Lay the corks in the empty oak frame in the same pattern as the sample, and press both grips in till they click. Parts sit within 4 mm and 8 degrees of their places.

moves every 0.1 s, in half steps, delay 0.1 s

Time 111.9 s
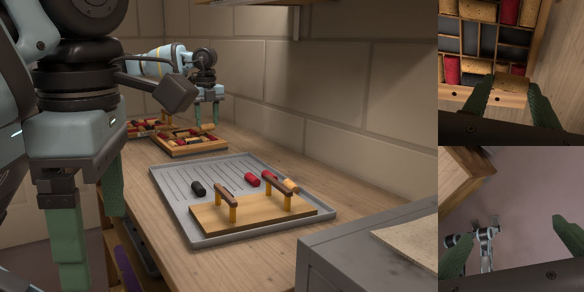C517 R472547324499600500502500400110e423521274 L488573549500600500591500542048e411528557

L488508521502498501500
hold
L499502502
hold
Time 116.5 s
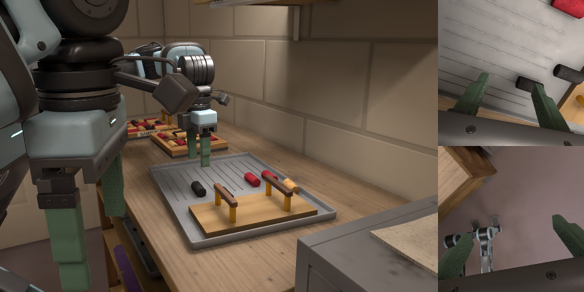C517 R472547324499600500502500400110e423522274 L487574457500600500543500410060e455519525

L500512458500510500500
L500510476
L500506490
hold
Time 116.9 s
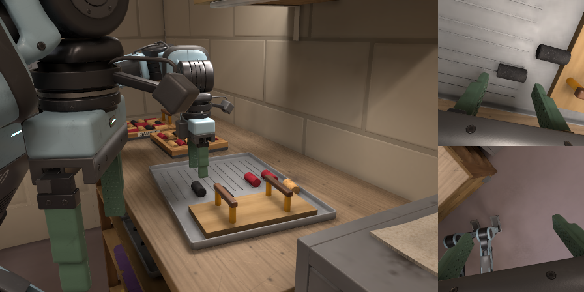C517 R472547324499600500502500400110e423521274 L487576449500600500536500407060e458519520

hold
hold
L499520502500502500500
L500538503500504500500
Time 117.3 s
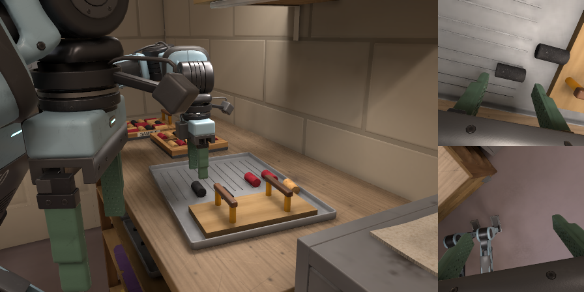C517 R472547324499600500502500400110e423521274 L487578449500600500536500407060e458520520

L500542503
L500534500
L500520500
hold
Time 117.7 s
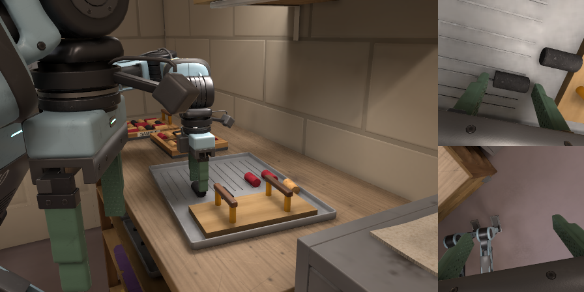C517 R472547324499600500502500400110e423521274 L487585449500600500535500406060e459524520

hold
hold
L500500500500500500484
hold
hold
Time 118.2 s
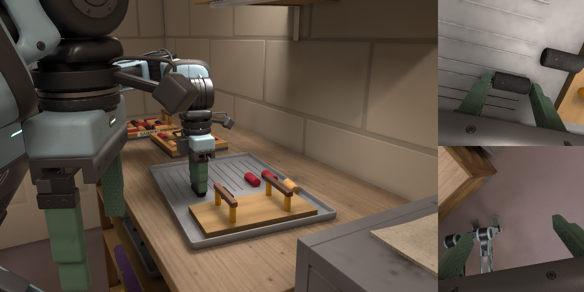C517 R472547324499600500502500400110e423521274 L487585449500600500535500406048e459524521

hold
L500488500
L500468500
L500454517500496500500
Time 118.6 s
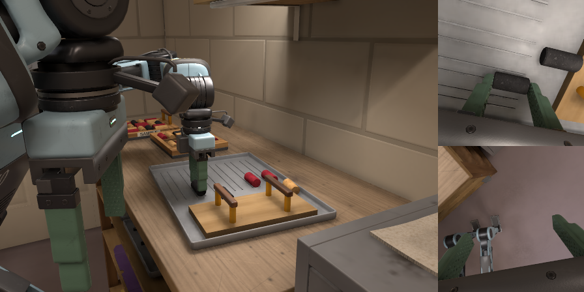C517 R472547324499600500502500400110e423521274 L487583449500600500535500406048e459524521

Re500502500 L499448546500488500500e472472536
L497454566500478500500e460476550
L495470575500470500500e454486553
L497486576500466500500
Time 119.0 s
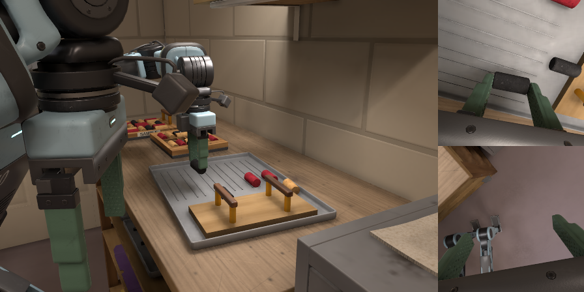C517 R472547324499600500502500400110e423521274 L487573462500600500549499413048e451518530

L497494576502464501500
L497498576502462501500
L499500578500462500500
L499500578500464500500
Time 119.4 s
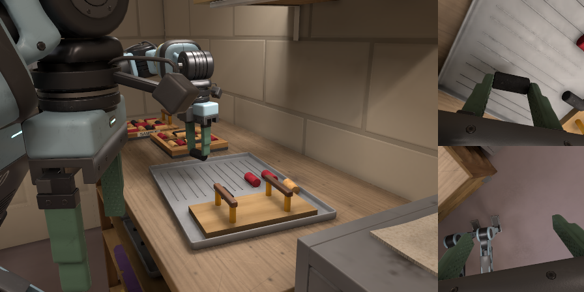C517 R472547324499600500502500400110e423522274 L486572478500600500571500430048e440520541

L497500576500464500500
L497500576502464501500e451504534
L497500579502464501500e451502531
L497500579500464500500
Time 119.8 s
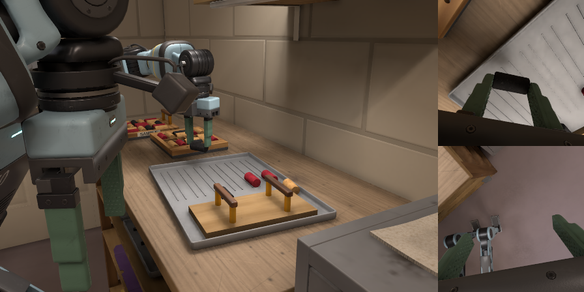C517 R472547324499600500502500400110e423521274 L485572495500600500587500451048e430522548

L496500578500464500500
L497500576502462501500
L499500578503462500500
L499500578501464498500
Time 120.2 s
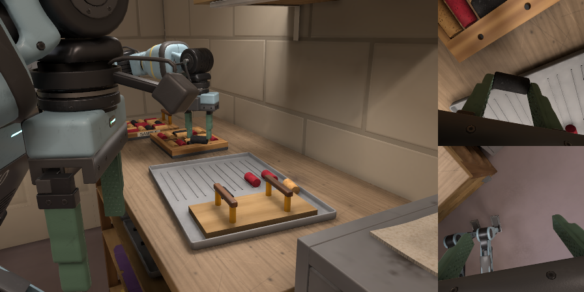C517 R472547324499600500502500400110e423521274 L485572512500600500597500477048e420524553

L496500578500464500500
L496500578500464500500
L497500579502464501500
L497500576502464501500
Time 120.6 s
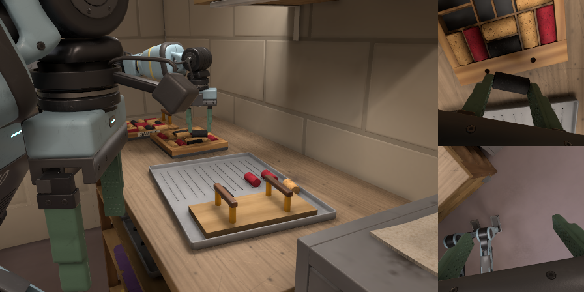C517 R472547324499600500502500400110e423521274 L484572529500600500600500505048e412527556

L498500575500464500500
L497502579501462498500
L496502578501464498500
L496504574500468500500
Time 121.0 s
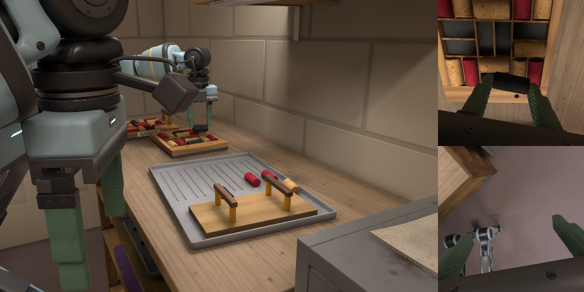C517 R472547324499600500502500400110e423521274 L483572546500600500595500532048e408529558

Re500502500 L497506569502474501500e492496501
L499508560502482501500
L500508542
L498510523
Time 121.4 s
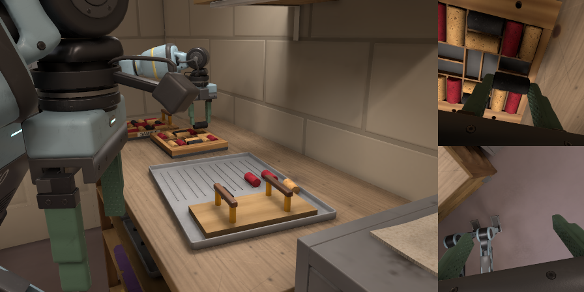C517 R472547324499600500502500400110e423522274 L483574557500600500590501544048e406528558

hold
hold
hold
hold
L500512500
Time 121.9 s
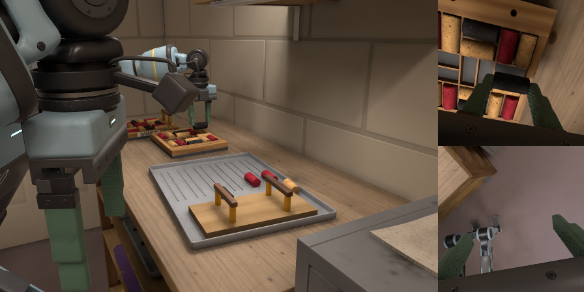C517 R472547324499600500502500400110e423522274 L483575559500600500590500544048e406529558

L501524498
L500530500
L500530500
L498526499
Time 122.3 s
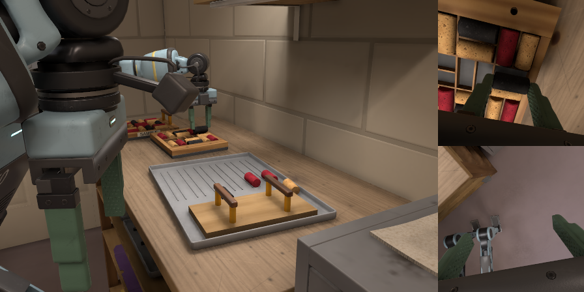C517 R472547324499600500502500400110e423522274 L483580559500600500590500544048e406530558

L500520500
L500510500
L500504500
hold
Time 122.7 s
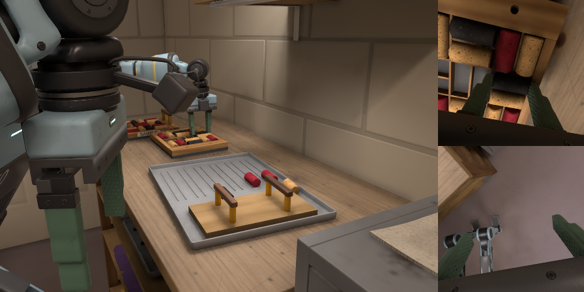C517 R472547324499600500502500400110e423522274 L483583559500600500590500544048e406530558

hold
L500500500500500500512
hold
hold
hold
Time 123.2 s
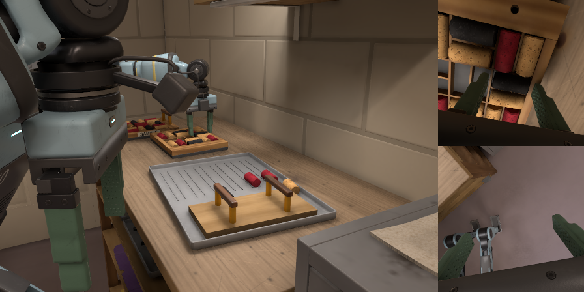C517 R472547324499600500502500400110e423522274 L483583559500600500590500544060e406530558

L500490497
L502472494
L506460475500504500500
L511460444500514500500
L513472423500524500500
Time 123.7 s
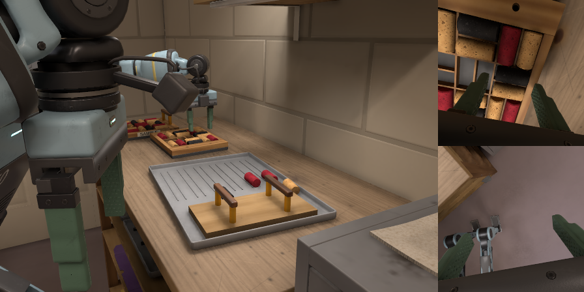C517 R472547324499600500502500400110e423522274 L483577555500600500591500542060e407529558

L513482416500532500500
Re500502500 L512492418500536500500e526486491
L515498417500536500500
L515498417498536499500
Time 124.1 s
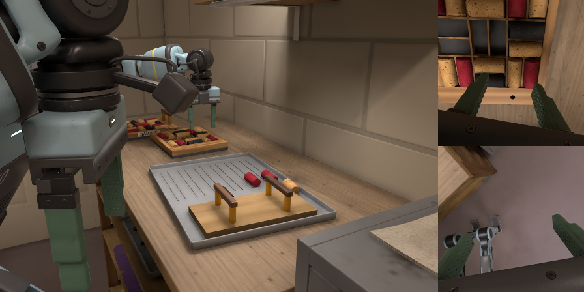C517 R472547324499600500502500400110e423522274 L486574537500600501598500519060e413526556

L515500417497536500500
L514500419499536502500
L513502416500536500500e544488480
L514500414500536500500e545484478
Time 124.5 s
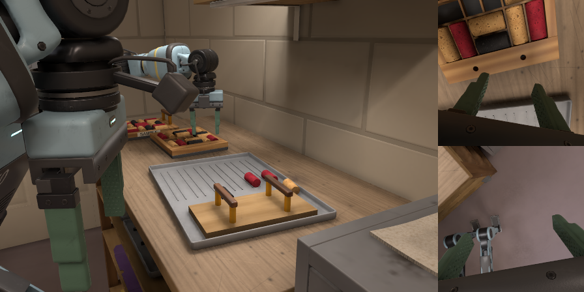C517 R472547324499600500502500400110e423522274 L489574522500600500600500495060e419525554

L515498417500536500500e547484475
L515500417498536499500
L513502416498536499500
L512500418499536502500
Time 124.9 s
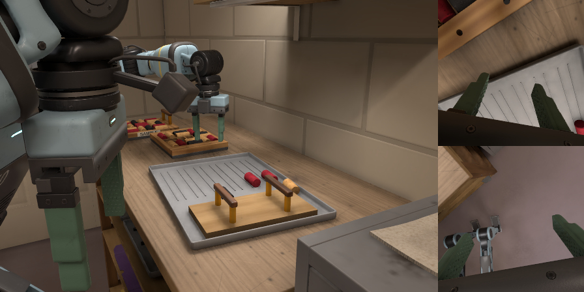C517 R472547324499600500502500400110e423522274 L493574501500600500594500465060e432522547

L515500417500536500500
L515500417500536500500
L515500417500536500500e553490454
L515500417498536499500e548488453
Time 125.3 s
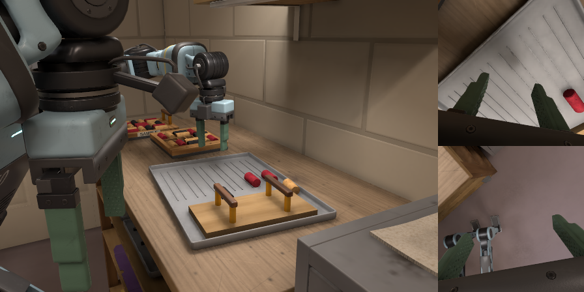C517 R472547324499600500502500400110e423522274 L496574483500600500581500441060e444521538

L513500416498536499500e549492449
L513500416500536500500e550496444
L513500416500536500500e546496442
L514502419500536500500e543498440
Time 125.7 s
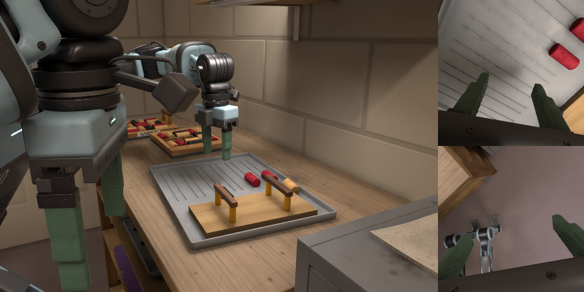C517 R472546324499600500502500400110e423521274 L499574465500600500562500421060e455519526

L514502419498536499500e541500439
L514502422498532499500e537502441
L512506428500524500500e532500442
L509510443500514500500
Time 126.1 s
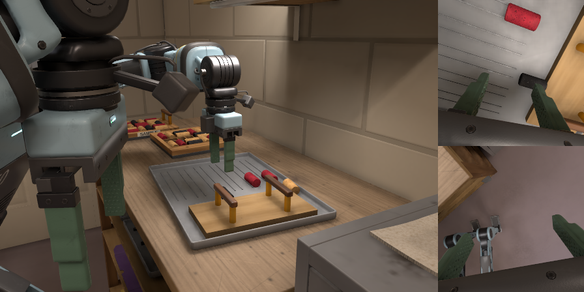C517 R472547324499600500502500400110e423522274 L502574448500600500540500408060e463519512

L508510461
L503510478498502499500
L501506491
hold
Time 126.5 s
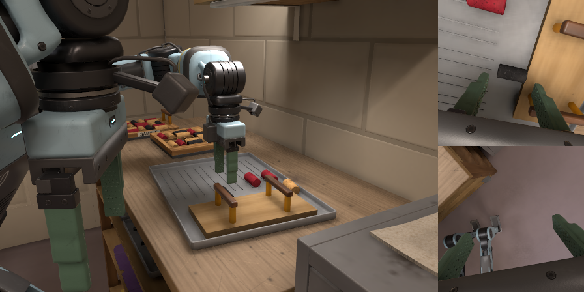C517 R472547324499600500502500400110e423522274 L503576440500600500536500407060e465520508

hold
hold
L499520502
L497540500500502500500
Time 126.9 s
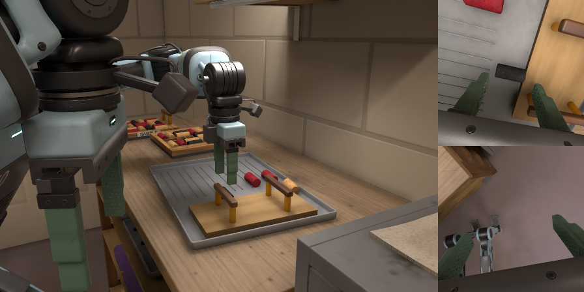C517 R472547324499600500502500400110e423522274 L503578440500600500536499407060e465521508

L500544500
L500532500
L500518500
L500506500
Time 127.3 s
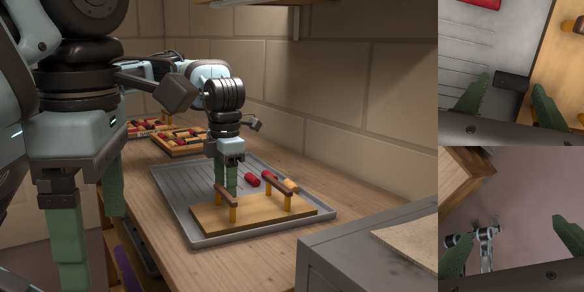C517 R472547324499600500502500400110e423522274 L503585440500600500535500406060e466525508

hold
hold
L500500500502500501484
hold
L500500500500500500500
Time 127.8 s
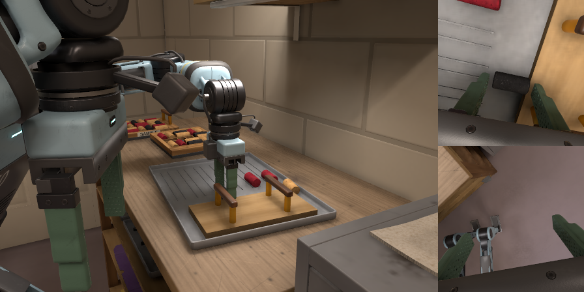C517 R472547324499600500502500400110e423522274 L503585440500600500535500406048e466525507

hold
hold
hold
L500488500
L499470502
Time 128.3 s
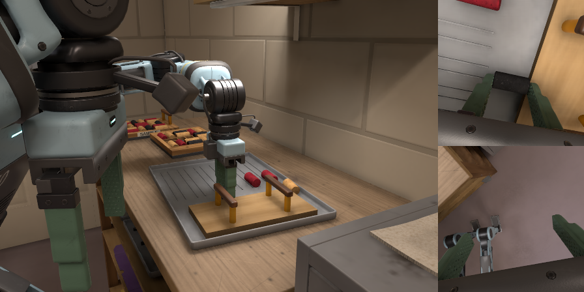C517 R472547324499600500502500400110e423522274 L503585440500600500535500406048e466524507

L494454515500496500500
L484446540500488500500
Re498500499 L474454560500478500500e467470557
L471472568499470502500
